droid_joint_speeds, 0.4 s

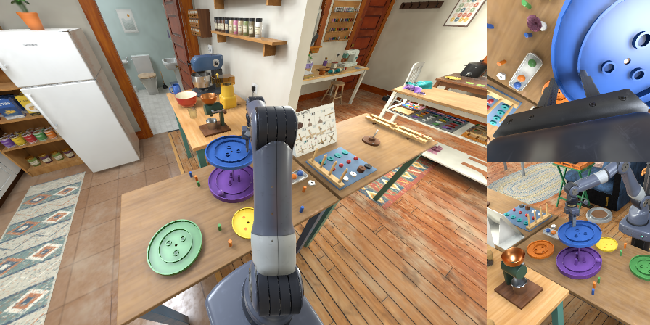R joints 27 42 57 0 81 5, 550 -247 253, -1 1 -100, 53 85 0, 45. Torso joints 516. Base. Head -30 42. Camera 14 111 749, 64 -37 -67, -49 -87 0

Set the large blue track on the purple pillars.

[0.00, 0.02, 0.03, 0.00, -0.05, 0.00, 0.68, 0.000, 0.000, 0.000, 0.000, 0.00, 0.00]
